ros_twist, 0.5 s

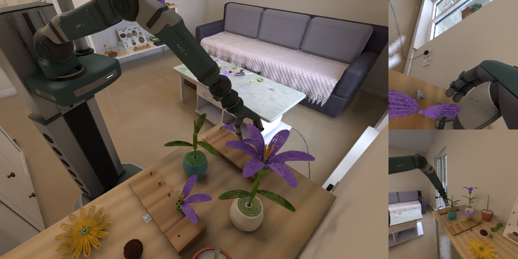R 739 188 910, 16 -23 -96, 81 59 0, 35, tips 15 22 124, 23 71 125, 6 73 125. Base. Camera 823 -403 1443, -35 66 -66, 88 47 -1

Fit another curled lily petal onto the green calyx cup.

twist: {linear: {x: -0.005, y: -0.047, z: -0.003}, angular: {x: 0.00, y: 0.00, z: -0.06}}
gripper: {position: 0.036}
thumb: {thumb_x: 0.000, thumb_y: -0.006, thumb_z: 0.001}
index: {index_x: 0.001, index_y: 0.006, index_z: 0.001}
middle: {middle_x: 0.000, middle_y: 0.000, middle_z: 0.000}
cmd_vel: {linear: {x: 0.000, y: 0.000}, angular: {z: 0.000}}
